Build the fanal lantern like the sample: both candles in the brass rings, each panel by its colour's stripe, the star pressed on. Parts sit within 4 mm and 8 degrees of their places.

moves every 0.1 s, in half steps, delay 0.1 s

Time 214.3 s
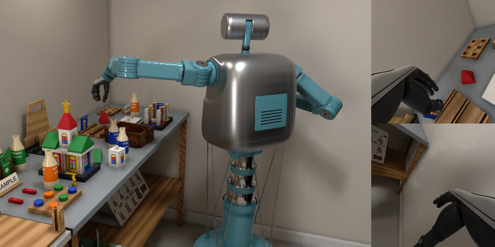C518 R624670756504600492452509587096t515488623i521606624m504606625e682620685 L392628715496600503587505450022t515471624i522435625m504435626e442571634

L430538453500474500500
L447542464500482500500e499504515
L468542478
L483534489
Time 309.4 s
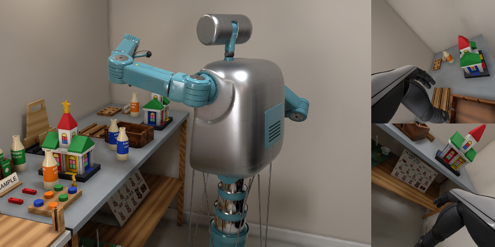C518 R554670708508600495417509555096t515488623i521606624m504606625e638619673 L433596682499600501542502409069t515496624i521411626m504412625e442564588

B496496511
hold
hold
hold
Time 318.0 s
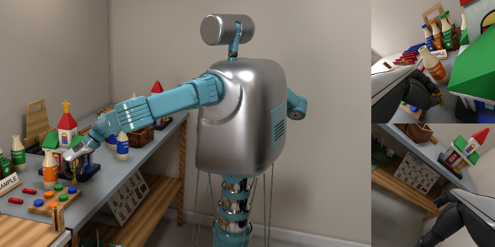C518 R552670709508600495415509552096t515488623i521606624m504606625e638619677 L401656557489598518585500553002t515463624i521447626m504445625e464582503

L500432500
L500416500
L500406500
L500400500
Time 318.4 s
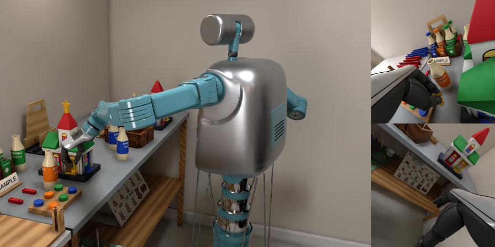C518 R552670709508600495415509552096t515488623i521606624m504606625e638619677 L401643557489598518585500553002t515463624i521447626m504445625e466579501

L500400500
L508404501
L519410500
L540434502
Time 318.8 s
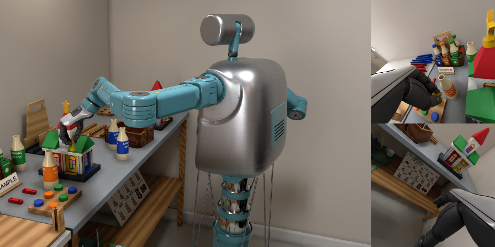C518 R552670709508600495415509552096t515488623i521606624m504606625e638619677 L402621557489598518585500553002t515463624i521447626m504445625e468576499

L557462501
L551486501
L533496501
L515500501
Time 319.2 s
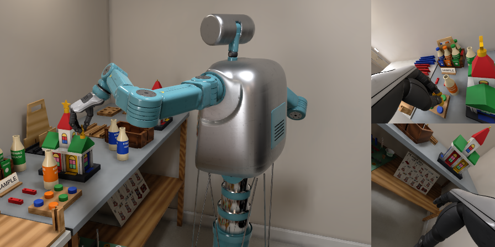C518 R552670709508600495415509552096t515488623i521606624m504606625e638619677 L413612557489598518585500553002t515463624i521447626m504445625e472575496

hold
L500500500
hold
B500500499
B503497493
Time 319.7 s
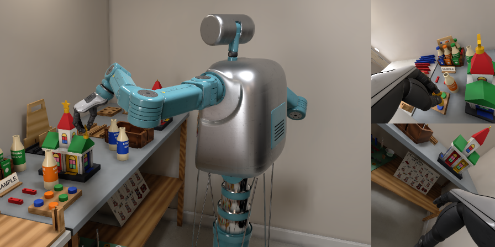C518 R552670709508600495415509552096t515488623i521606624m504606625e638619677 L414612557489598518585500553002t515463624i521447626m504445625e473575496

B507490482
B511483470
B515476458
L501500503 B518470447
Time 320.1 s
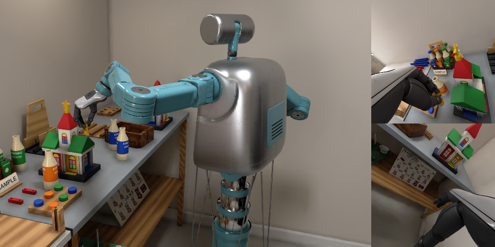C518 R561670717507600495420509559096t515488623i521606624m504606625e644619678 L410612578491598519589500545002t515463624i521447626m504445625e463575513

B521465439
B523462433
B524460429
B524458427
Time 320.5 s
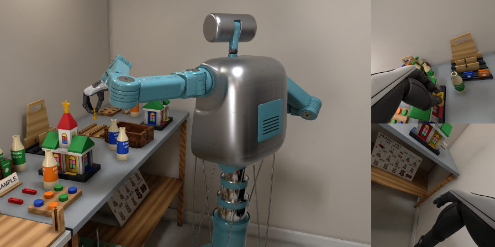C518 R582670732506600493432509572096t515488623i521606624m504606625e655619678 L409612622494598520596500529002t515463624i521447626m504445625e451575542

B524458427
B523460429
B521463434
B519467441
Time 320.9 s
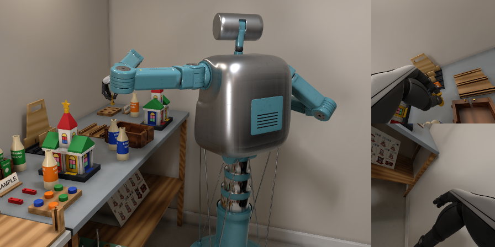C518 R612670745504600492449509586096t515488623i521606624m504606625e671619676 L419612677499598521600500506002t515463624i521447626m504445625e442575590

B517472450
L501500498502500501500 B514478460
B510485471
B506491484
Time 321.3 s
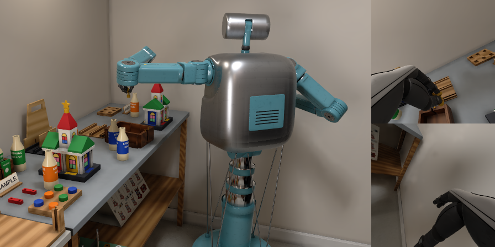C518 R634670750503600491463509593096t515488623i521606624m504606625e683619672 L433612712502598521600500491002t515463624i521447626m504445625e442575628

L497500497
hold
hold
hold
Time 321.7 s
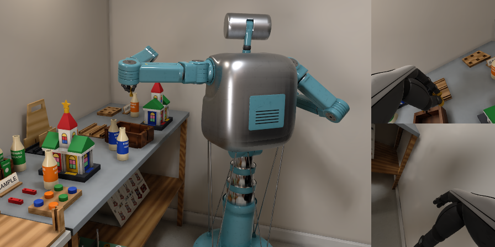C518 R635670750503600491464509593096t515488623i521606624m504606625e684619672 L433612714502598521600500490002t515463624i521447626m504445625e443575630

hold
hold
Lt502489496m500503499
hold
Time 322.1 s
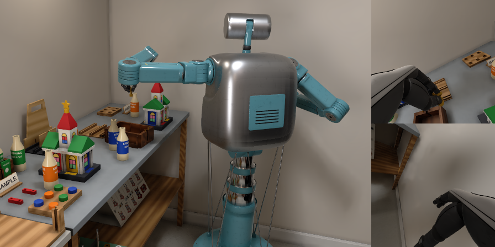C518 R635670750503600491464509593096t515488623i521606624m504606625e684619672 L433612714502598521600500490002t515463624i521447626m504445625e443575629

hold
L500488500
L501472503
L507446509
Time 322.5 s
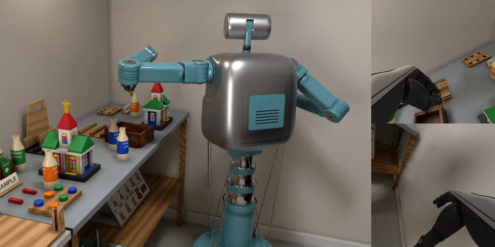C518 R635670750503600491464509593096t515488623i521606624m504606625e684619672 L433609714502598521600500490002t516463624i521447626m504445625e443574630

L517428519500502500500
L531424537499504502500
L546432555499506502500
L557452572499508502500
